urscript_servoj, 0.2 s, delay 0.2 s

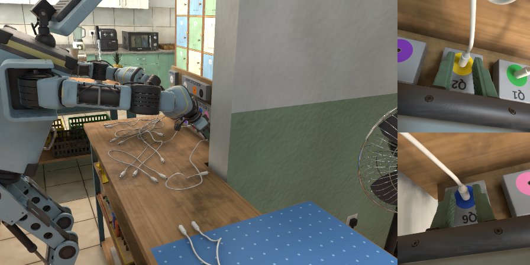R joints 112 31 -104 78 60 -54 61, 703 -201 66, 57 0 -82, 0 100 1, 28. L joints 104 32 -90 78 53 -61 58, 700 199 68, 57 1 -82, -2 100 0, 28. Torso joints 424. Base. Camera 73 -1336 568, 43 84 -35, 89 -45 3
servoj([1.9565, 0.5376, -1.8077, 1.3533, 1.0424, -0.9342, 1.0715]) # right
rq_move(191) # right
servoj([1.8155, 0.5519, -1.5690, 1.3691, 0.9239, -1.0648, 1.0074]) # left
rq_move(191) # left
set_torso([0.424])
set_base([0.000, 0.000, 0.0000])

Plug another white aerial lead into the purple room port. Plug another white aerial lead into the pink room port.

servoj([1.9737, 0.5558, -1.8025, 1.4039, 1.0383, -0.9649, 1.0922]) # right
servoj([1.8254, 0.5702, -1.5645, 1.4236, 0.9193, -1.0935, 1.0289]) # left
set_base([0.000, 0.000, 0.0002])
